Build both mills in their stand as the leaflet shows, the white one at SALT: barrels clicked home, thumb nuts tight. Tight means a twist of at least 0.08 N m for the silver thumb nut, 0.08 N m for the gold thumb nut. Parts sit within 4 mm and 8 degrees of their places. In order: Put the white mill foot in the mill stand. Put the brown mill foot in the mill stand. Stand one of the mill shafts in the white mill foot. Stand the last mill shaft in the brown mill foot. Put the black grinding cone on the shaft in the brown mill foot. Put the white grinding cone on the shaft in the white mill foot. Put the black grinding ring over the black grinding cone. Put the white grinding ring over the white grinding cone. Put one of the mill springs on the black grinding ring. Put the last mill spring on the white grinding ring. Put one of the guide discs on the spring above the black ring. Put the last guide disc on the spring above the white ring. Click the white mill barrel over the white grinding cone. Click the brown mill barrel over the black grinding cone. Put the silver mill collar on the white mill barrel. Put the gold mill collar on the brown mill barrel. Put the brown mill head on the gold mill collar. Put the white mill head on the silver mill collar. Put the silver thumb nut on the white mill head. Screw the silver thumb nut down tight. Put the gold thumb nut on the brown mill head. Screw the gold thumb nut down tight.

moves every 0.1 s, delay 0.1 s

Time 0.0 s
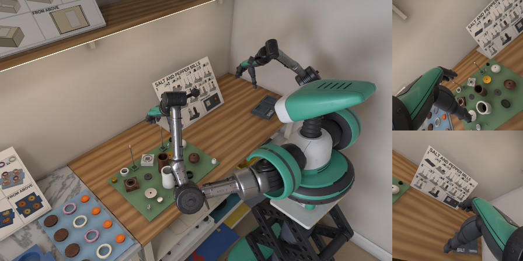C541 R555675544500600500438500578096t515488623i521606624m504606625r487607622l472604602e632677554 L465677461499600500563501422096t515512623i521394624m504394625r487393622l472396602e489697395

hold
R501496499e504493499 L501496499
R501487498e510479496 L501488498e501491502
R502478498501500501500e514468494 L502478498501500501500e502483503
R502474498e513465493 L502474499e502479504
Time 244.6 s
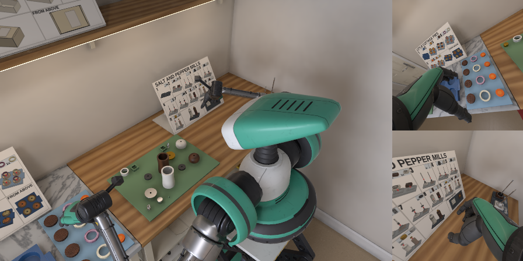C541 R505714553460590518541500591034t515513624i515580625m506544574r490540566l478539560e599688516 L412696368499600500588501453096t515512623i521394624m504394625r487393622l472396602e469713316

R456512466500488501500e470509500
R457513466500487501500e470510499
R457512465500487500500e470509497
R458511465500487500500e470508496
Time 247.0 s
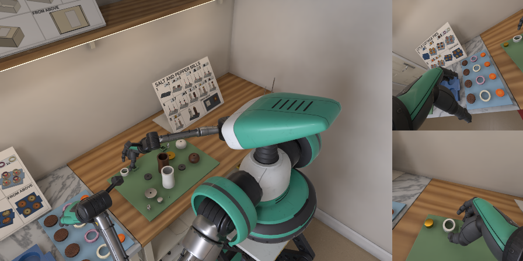C541 R416741473465590474441500581034t515513624i515580625m506544574r490540566l478539560e532699486 L412696368499600500588501453096t515512623i521394624m504394625r487393622l472396602e469713316

hold
R500499500
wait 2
R496507498
R491513495e492498490
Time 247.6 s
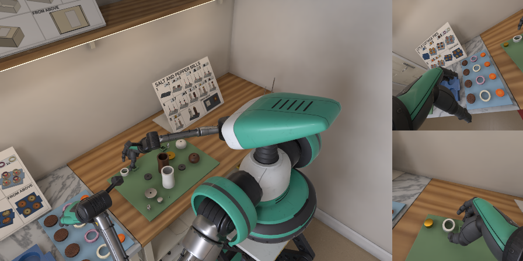C541 R416741473465590474441500581034t515513624i515580625m506544574r490540566l478539560e532699486 L412696368499600500588501453096t515512623i521394624m504394625r487393622l472396602e469713316

R491516494e491494491
R492513495e493493493
R496512498e495496495
R499510499e498498497
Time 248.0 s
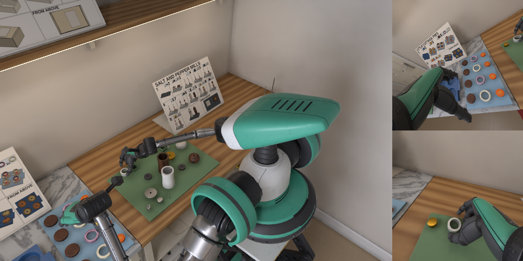C541 R412748470465590474441500580034t515513624i515580625m506544574r490540566l478539560e528698482 L412696368499600500588501453096t515512623i521394624m504394625r487393622l472396602e469713316

R500505500
R500501500
hold
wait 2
Rt500505500i500495500
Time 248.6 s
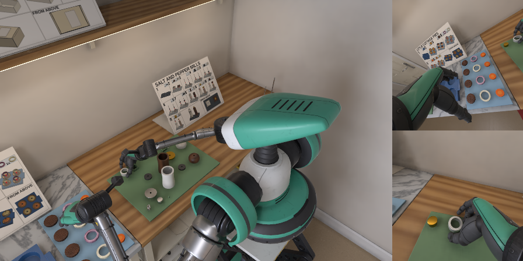C541 R412750470465590474441500581034t515513624i515580625m506544574r490540566l478539560e528697481 L412696368499600500588501453096t515512623i521394624m504394625r487393622l472396602e469713316

hold
Rt500505500i500495500
Rt500504500i500495500
Rt500504500i500495500
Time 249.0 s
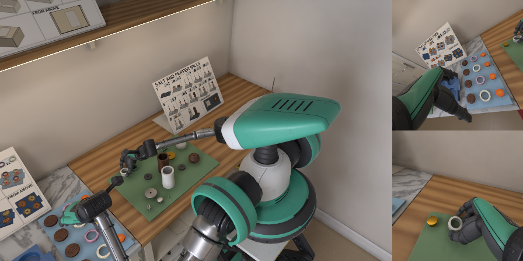C541 R412750470465590474441500581026t515518624i515575625m506544574r490540566l478539560e528697481 L412696368499600500588501453096t515512623i521394624m504394625r487393622l472396602e469713316

Rt500504500i500495500
Rt500504500i500495500
Rt500501500i500499500
Rt500507498i501493498m500500499r500500499l501500499
Rt501514497i502486497m500500497r500500497l501500497
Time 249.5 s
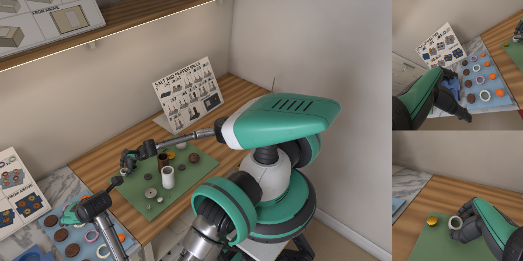C541 R412750471465590474441500581022t515521625i515571626m507544574r490540566l478539560e528697481 L412696368499600500588501453096t515512623i521394624m504394625r487393622l472396602e469713316

Rt501519495i502482495
Rt501518496m500500497r500500497l501500497
Rt501519496i502482495m500500497r500500497l501500497
Rm500500497
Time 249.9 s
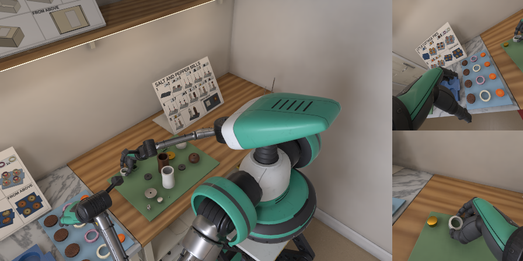C541 R412750471465590474441500581019t515522624i515569625m507544570r490540563l479539556e528697481 L412696368499600500588501453096t515512623i521394624m504394625r487393622l472396602e469713316

R500498500m500500497r500500497l500500498
R500495500
R500491500m500500497r500501497l500500498
R501487500
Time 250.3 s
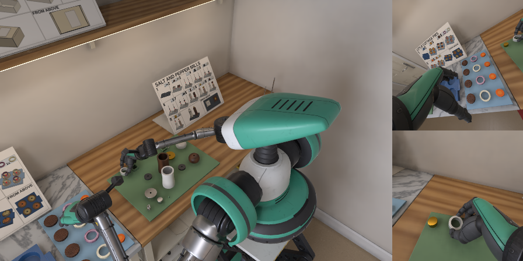C541 R412748470465590474441500581019t515522624i515569625m507544567r490540559l479539554e528697481 L412696368499600500588501453096t515512623i521394624m504394625r487393622l472396602e469713316

R501482500m500500497r500501498l500501498
R500478500
R500482501
R500491500m500501499r500501499l500501499
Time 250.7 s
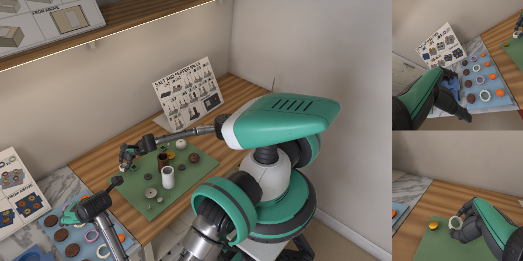C541 R412741470465590474441500581019t515522624i514569625m507544564r490541557l478540552e528694483 L412696368499600500588501453096t515512623i521394624m504394625r487393622l472396602e469713316

hold
hold
Rr499502499l500501500
R506498504500501500500
R516496510500504500500e512498517
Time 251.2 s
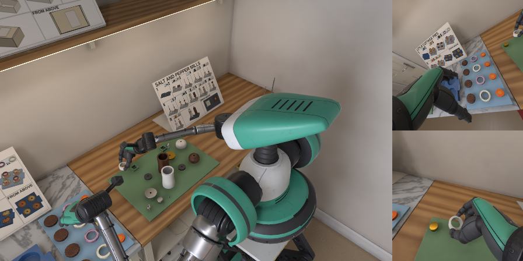C541 R412740470465590474441500581020t515522624i514569625m507545563r490542556l478541551e528693483 L412696368499600500588501453096t515512623i521394624m504394625r487393622l472396602e469713316

R529494518500508500500e521498527
R540492525500512500500e529499533
R547491529500514500500e534500534
R549491530500515500500e535499532
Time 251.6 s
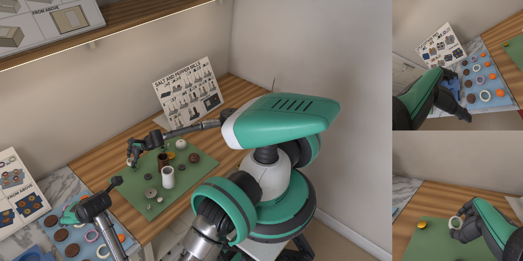C541 R423737477462590478450500587020t515522624i514569625m507545563r490543556l478542551e536693493 L412696368499600500588501453096t515512623i521394624m504394625r487393622l472396602e470713316

R549490530500515499500e535498528
R549491530500515499500e536497525
R548490531499514499500e536496522
R549490531499514499500e536496519
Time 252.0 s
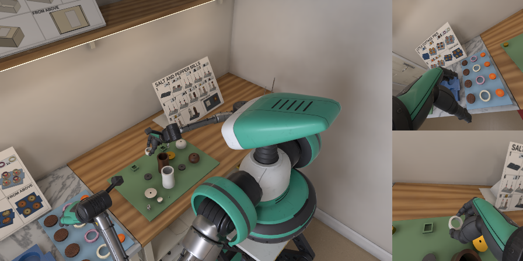C541 R443734490458590487470499595020t515522624i514569625m507545563r490543556l478542551e551693505 L412696368499600500588501453096t515512623i521394624m504394625r487393622l472396602e469713316

R549491530500515499500e536496516
R549491530500515499500e536496514
R549491530500515499500e537495512
R549491530500515499500e538495510
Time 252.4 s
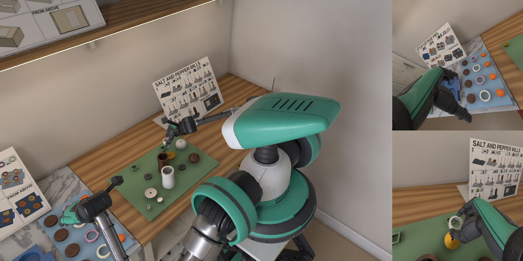C541 R464730503456590496490500600020t515522624i514569625m507545563r490543556l478542551e566691513 L412696368499600500588501453096t515512623i521394624m504394625r487393622l472396602e469713316

R549490531500515499500e538494508
R549491531500515499500e538494506
R548490530500515499500e537494503
R548490530500515499500e539491501
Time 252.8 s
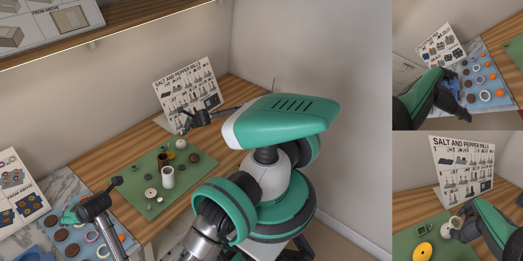C541 R484726516456590505511500599020t515522624i514569625m507545563r490543556l478542551e583689516 L412696368499600500588501453096t515512623i521394624m504394625r487393622l472396602e469713316

R549491530500515499500e539490499
R549490531500515500500
R548490531500515500500
R548491530500515499500
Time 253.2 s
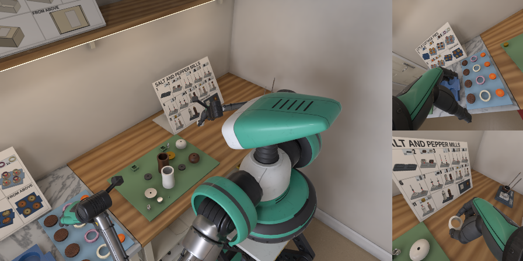C541 R504722529458590514532500595020t515522624i514569625m507545563r490543556l478542551e599685516 L412696368499600500588501453096t515512623i521394624m504394625r487393622l472396602e470713316

R548491530500515499500
R548490530500515499500
R548490530500515499500
R548490530500514500500
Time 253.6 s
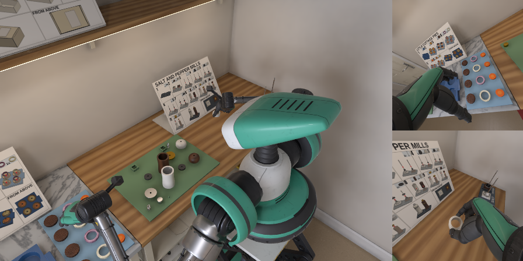C541 R525718543463590523552500585020t515522624i514569625m507545563r490543556l478542551e614682512 L412696368499600500588501453096t515512623i521394624m504394625r487393622l472396602e470713316

R547490530500514500500
R547490530500515500500
R547490529500515499500
R548490530500515499500
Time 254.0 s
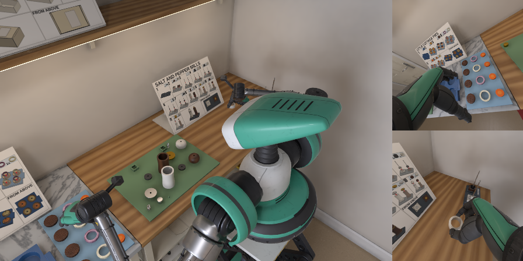C541 R545714556468590530569500573020t515522624i514569625m507545563r490543556l478542551e626678507 L412696368499600500588501453096t515512623i521394624m504394625r487393622l472396602e470713316

R547491530500515500500
R547490530500515500500
R547490530500515499500
R547490530500515499500
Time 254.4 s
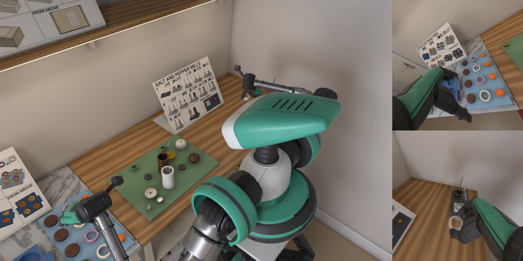C541 R565710569475590536583500556020t515522624i514569625m507545563r490543556l478542551e633675502 L412696368499600500588501453096t515512623i521394624m504394625r487393622l472396602e470713316

R547491530501514500500
R547491529501514500500
R541491525500513499500t500519495i503482495
R530493519500510499500
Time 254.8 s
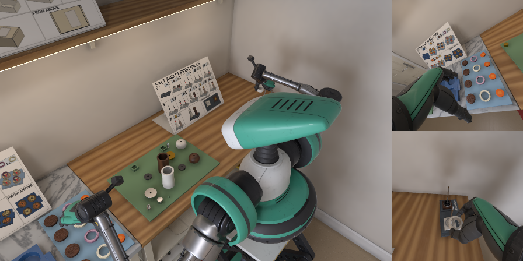C541 R585706582483590540593500538020t515522624i514569625m507545563r490543556l478542551e635674500 L412696368499600500588501453096t515512623i521394624m504394625r487393622l472396602e470713316

R518496512501506500500
R508498505
hold
hold
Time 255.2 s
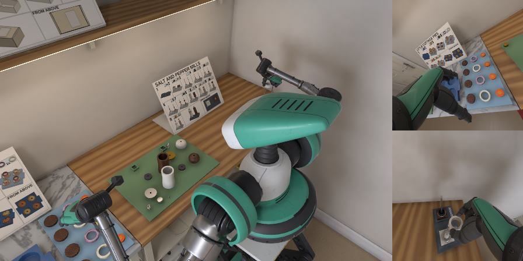C541 R594704587487590541596500528020t514522624i515569625m507545563r490543556l478542551e635674500 L412696369499600500588501453096t515512623i521394624m504394625r487393622l472396602e470713316

hold
hold
R492501501
R483502502
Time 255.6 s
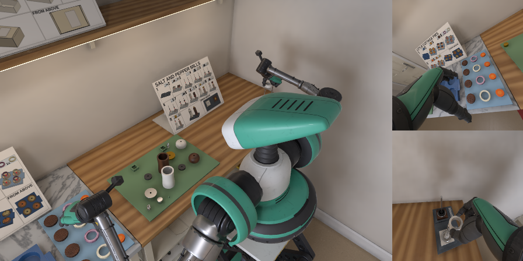C541 R594704587488590542596500528020t514523624i515569625m507545563r490543556l478542551e635674500 L412696368499600500588501453096t515512623i521394624m504394625r487393622l472396602e470713316

R479503502
R481504502500501499500
R489508502
R498513501
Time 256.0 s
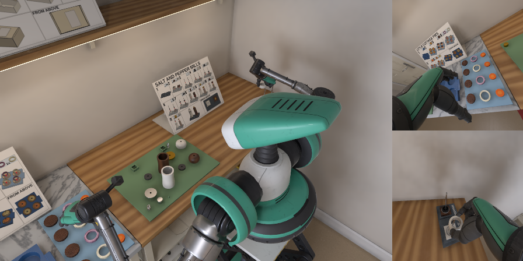C541 R586706588489590542596499528020t514522624i515569625m507545563r490543556l478542551e630676504 L412696368499600500588501453096t515512623i521394624m504394625r487393622l472396602e470713316

R503514501t503518495
R504512501
R505507502
R506503502
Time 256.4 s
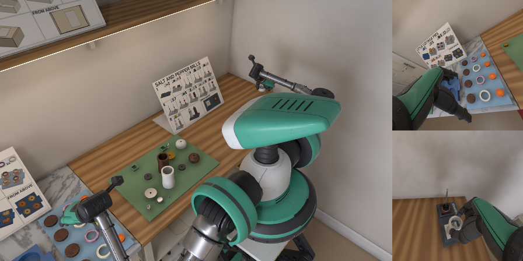C541 R587711589489590542596499528020t515522624i515569625m507545563r490543556l478542551e630676504 L413696368499600500588501453096t515512623i521394624m504394625r487393622l472396602e470713316

R507502503
R507501503
R507501503
R507501503
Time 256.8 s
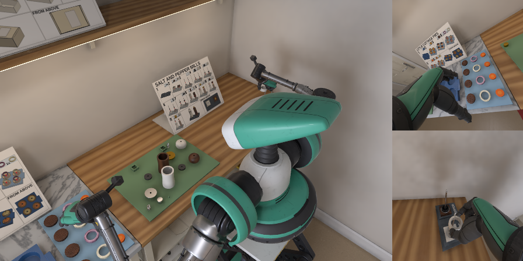C541 R590712590489590542596499528020t516522624i515569625m507545563r490543556l478542551e631676503 L412696368499600500588501453096t515512623i521394624m504394625r487393622l472396602e470713316

R507501503
R507504503
R504520502
R501536501
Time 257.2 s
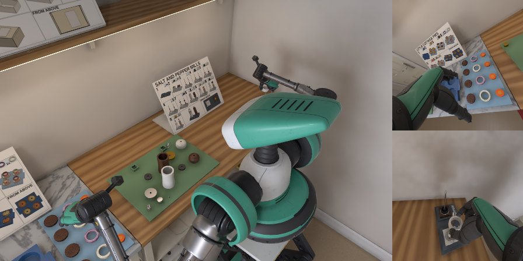C541 R593714592489590542596499528020t516522624i515569625m507545563r490543556l478542551e632676503 L412696368499600500588501453096t515512623i521394624m504394625r487393622l472396602e470713316

R499545500
R499545500
R500538500
R500527499
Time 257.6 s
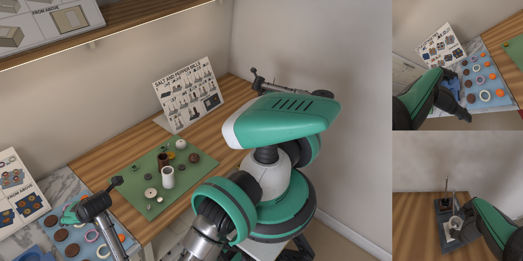C541 R592733592489590542596499528020t516522624i515569625m507545563r490543556l478542551e631678503 L412696368499600500588501453096t515512623i521394624m504394625r487393622l472396602e470713316

R500513499
hold
R501503501
hold
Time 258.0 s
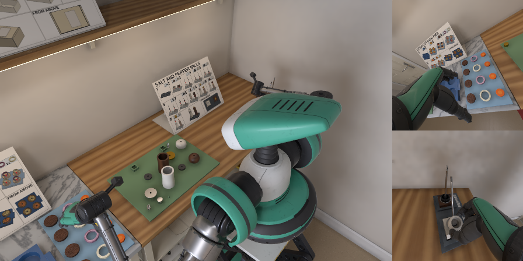C541 R592737591489590542596499528020t516521624i515568625m507545563r490543556l478542551e630679503 L412696368499600500588501453096t515512623i521394624m504394625r487393622l472396602e470713316

hold
hold
R500503501
R499503500
R499503499
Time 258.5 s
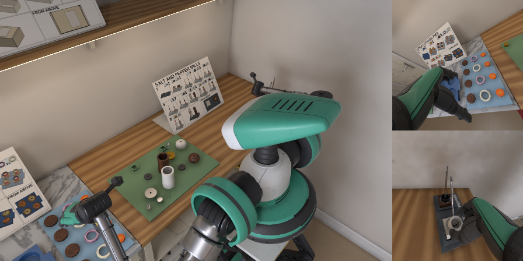C541 R592737591489590542596499528020t516521624i515568625m507545563r490543556l478542551e630679503 L412696368499600500588501453096t515512623i521394624m504394625r487393622l472396602e470713316

R499503499
hold
hold
hold
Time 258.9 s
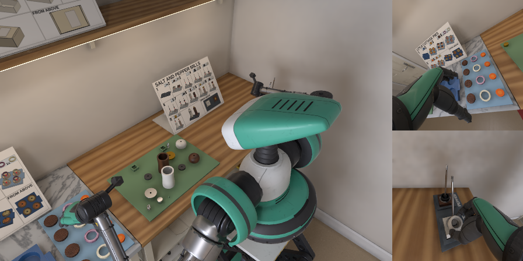C541 R592737591489590542596499528020t516521624i515568625m507545563r490543556l478542551e630679503 L412696368499600500588501453096t515512623i521394624m504394625r487393622l472396602e470713316

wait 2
R500502500
R499503499
R499504499t500520496i502484496
R499504499
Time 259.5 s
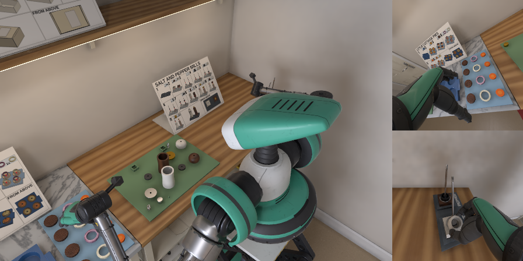C541 R591738590489590542596499528020t516521624i515568625m507545563r490543556l478542551e631679503 L412696368499600500588501453096t515512623i521394624m504394625r487393622l472396602e470713316

hold
hold
R500502501
hold
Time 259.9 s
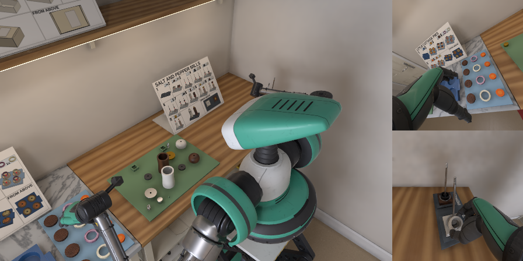C541 R591738590489590542596499528021t514521624i515568625m507545563r490543556l478542551e630679503 L412696368499600500588501453096t515512623i521394624m504394625r487393622l472396602e470713316

hold
hold
Rt503520495
R501502501
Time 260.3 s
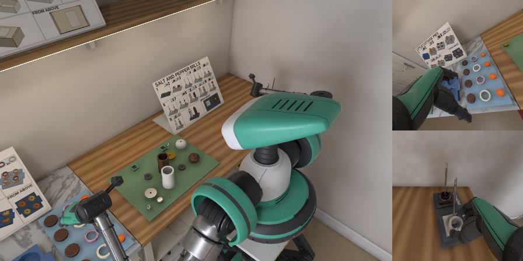C541 R591738590489590542596499528021t514521624i515568625m507545563r490543556l478542551e630679504 L412696368499600500588501453096t515512623i521394624m504394625r487393622l472396602e470713316

R500503500
R500504499
R500505499
R500504500
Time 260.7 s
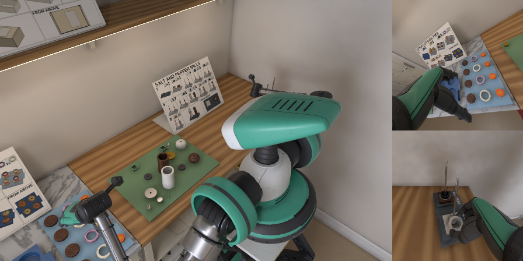C541 R590739589489590542596499528020t515521624i515568625m507545563r490543556l478542551e630679504 L412696368499600500588501453096t515512623i521394624m504394625r487393622l472396602e470713316

hold
hold
hold
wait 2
R500503500
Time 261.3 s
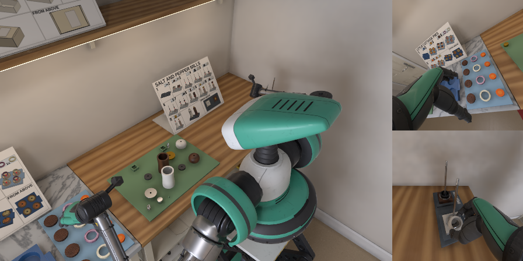C541 R590739589489590542596499528020t515521624i515568625m507545563r490543556l478542551e630679504 L412696368499600500588501453096t515512623i521394624m504394625r487393622l472396602e470713316

R499504499
R499504498
R499503498
R500502499
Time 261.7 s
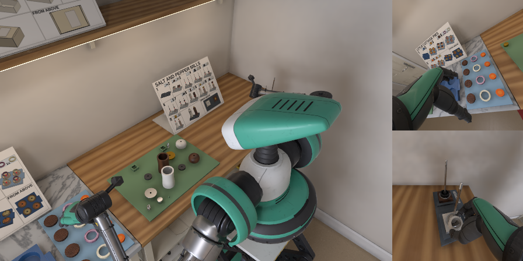C541 R590740588489590542596499528020t515521624i515568625m507545563r490543556l478542551e630679504 L412696368499600500588501453096t515512623i521394624m504394625r487393622l472396602e470713316

R499501499
R499499499
R499496499
R498493498
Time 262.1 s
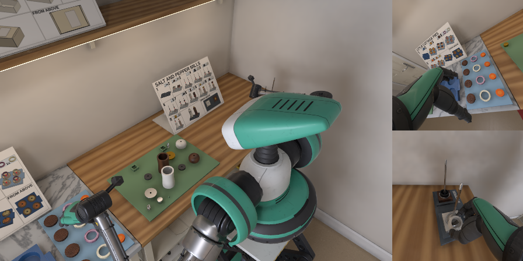C541 R589740588489590542596499528020t515522624i515569625m507545563r490543556l478542551e630679503 L412696368499600500588501453096t515512623i521394624m504394625r487393622l472396602e470713316

R497489497
R497485496
R498483496
R499489498
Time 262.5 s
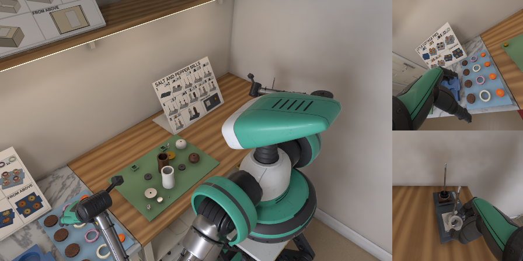C541 R588736587489590542596499528020t516522624i515569625m507545563r490543556l478542551e631678503 L412696368499600500588501453096t515512623i521394624m504394625r487393622l472396602e470713316

hold
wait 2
R500499500
hold
hold
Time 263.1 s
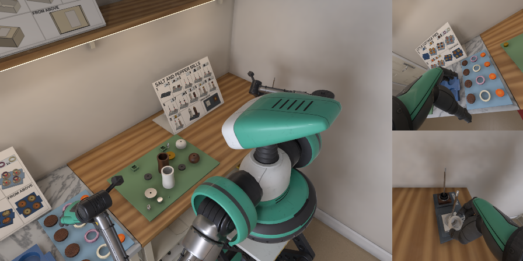C541 R588733586489590542596499528020t516522624i515569625m507545563r490543556l478542551e631678503 L412696368499600500588501453096t515512623i521394624m504394625r487393622l472396602e470713316

hold
R500490500499499500500
R500479500498499500500
R501468500497500500500
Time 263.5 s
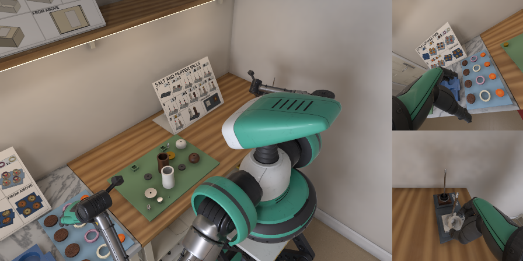C541 R588730586488590541596500528020t516522624i515569625m507545563r490543556l478542551e632677503 L412696369499600500588501453096t515512623i521394624m504394625r487393622l472396602e470713316

R501463500496500499500
R500460501496500499500
R500460501496500499500
R501463502497500499500
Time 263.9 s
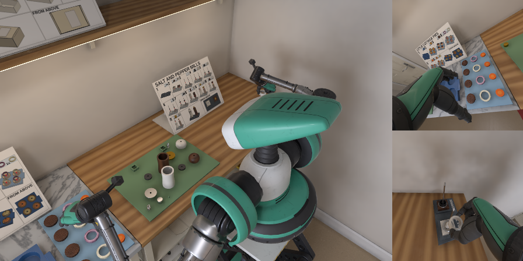C541 R588715586489593536596500529020t516522624i515569625m507545563r490543556l478542551e631676503 L412696368499600500588501453096t515512623i521394624m504394625r487393622l472396602e470713316

R503469504497500499500
R506481509t500519495
R510492513
R511498514
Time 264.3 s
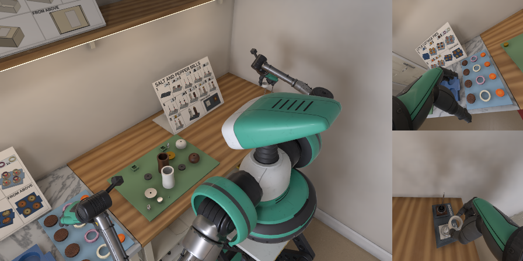C541 R590704589490594533596500529020t515522624i514569625m507545563r490543556l478542551e629676505 L412696368499600500588501453096t515512623i521394624m504394625r487393622l472396602e470713316

R510500513
R505504508
R502508502
R500512500
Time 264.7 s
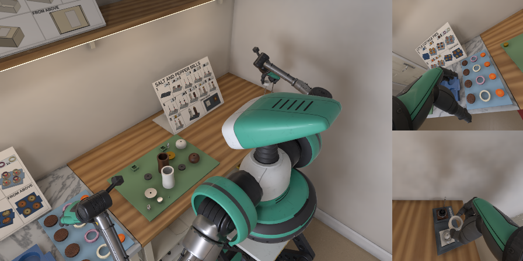C541 R594705593490594533596500529020t514522624i514569625m507545563r490543556l478542551e627677506 L412696368499600500588501453096t515512623i521394624m504394625r487393622l472396602e470713316

R500517499
R500525499
R500533500
R499537500
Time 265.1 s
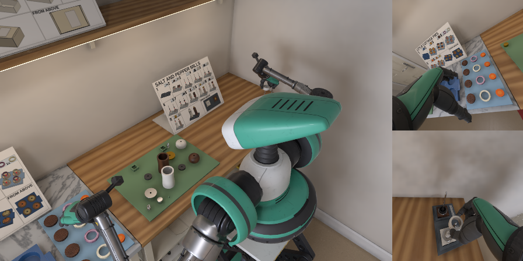C541 R594714593490594533596500528020t514522624i514569625m507545563r490543556l478542551e629677505 L412696368499600500588501453096t515512623i521394624m504394625r487393622l472396602e470713316

R499537499
R499537499
R499536499
R499531499
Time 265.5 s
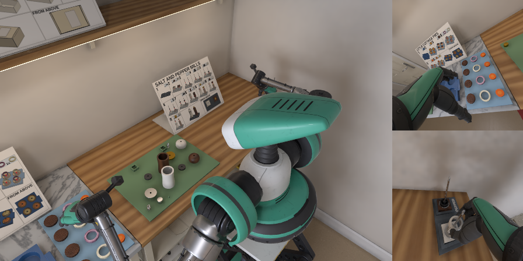C541 R593730593490594533596500528020t514522624i514569625m507545563r490543556l478542551e629679505 L412696368499600500588501453096t515512623i521394624m504394625r487393622l472396602e470713316

R500523499
R501512499
hold
hold
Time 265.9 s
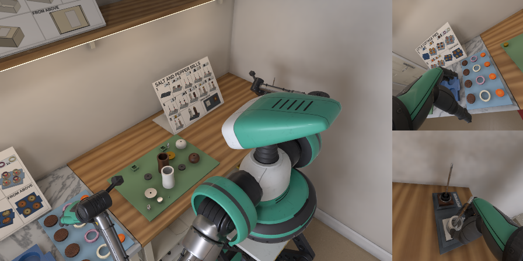C541 R593738592490594533596500528020t514522624i514569625m507545563r490543556l478542551e628681505 L412696368499600500588501453096t515512623i521394624m504394625r487393622l472396602e470713316

R500499500
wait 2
R501502501499500505500t502519495i503482495
R502505501497500510500
R503506501496500513500
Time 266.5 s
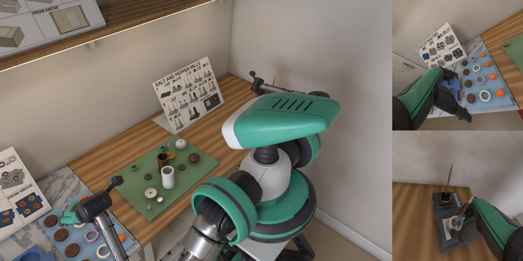C541 R593738593488594532596503528020t514522624i515569625m507545563r490543556l478542551e628680505 L412696368499600500588501453096t515512623i521394624m504394625r487393622l472396602e470713316

R502506500497500512500
R502505500498500508500
R502505500
R502503501
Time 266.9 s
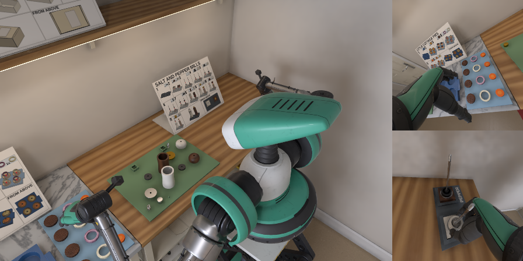C541 R593741593473592528594519528020t515522624i515569625m507545563r490543556l478542551e631678503 L413696368499600500588501453096t515512623i521394624m504394625r487393622l472396602e470713316

R503502501500500499500
R501502500502500494500
R498503499504500488500
R496504499504500487500
